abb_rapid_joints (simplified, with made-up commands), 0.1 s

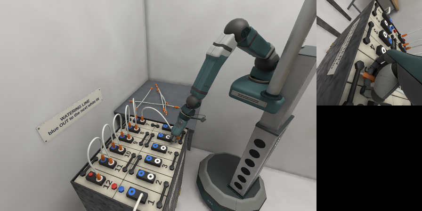R joints -76 54 102 -7 -27, 198 543 867, 26 -12 -96, -13 98 -16, 3, tips 17 31 106, 20 54 108, 6 45 73. Torso joints 744. Base. Camera -224 996 1479, 66 -52 -54, -62 -79 -1
MoveAbsJ [-76.0,53.8,102.5,-7.0,-27.4], v10, fine, tool0;
g_MoveTo 3.5;
Set_thumb [17.5,30.9,106.3];
Set_index [20.0,54.2,107.9];
Set_middle [6.3,44.6,72.6];
Set_torso [744.5];
Set_base [0.0,0.0,0.0];

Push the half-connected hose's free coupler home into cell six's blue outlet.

MoveAbsJ [-76.1,53.4,102.8,-6.9,-27.3], v20, fine, tool0;
g_MoveTo 0.0;
Set_thumb [20.5,55.9,90.3];
Set_index [25.0,29.2,86.9];
Set_middle [6.3,44.6,69.6];
